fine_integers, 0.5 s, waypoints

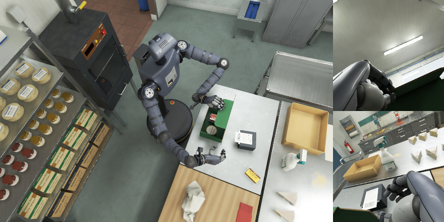R 656 -286 236, -1 87 -50, 100 1 0, 30, tips 15 24 125, 21 69 125, 4 69 125, -12 70 122, -28 72 109. L 538 -35 244, 98 -13 -14, -14 -3 -99, 0, tips 15 -41 124, 21 -53 124, 5 -55 125, -13 -55 123, -28 -53 109. Base. Camera 677 -675 1483, -32 32 -89, 83 55 -11
65590,-28562,23585,-15728,-15869,-9121,2995,1535,2426,12473,2107,6918,12497,425,6923,12523,-1211,7017,12178,-2793,7246,10919,53836,-3489,24439,-12747,13939,-12637,0,1535,-4072,12350,2064,-5346,12446,476,-5457,12546,-1310,-5481,12266,-2791,-5339,10935,0,0,0

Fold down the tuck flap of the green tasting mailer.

65716,-28553,23486,-15853,-15787,-9144,3060,1545,2394,12478,2108,6994,12524,424,6860,12479,-1213,7011,12182,-2784,7311,10917,54188,-3432,23071,-11926,13398,-12876,0,1814,-6240,11461,2049,-4630,12237,486,-4821,12264,-1211,-4898,12046,-2698,-5226,10932,4,0,2
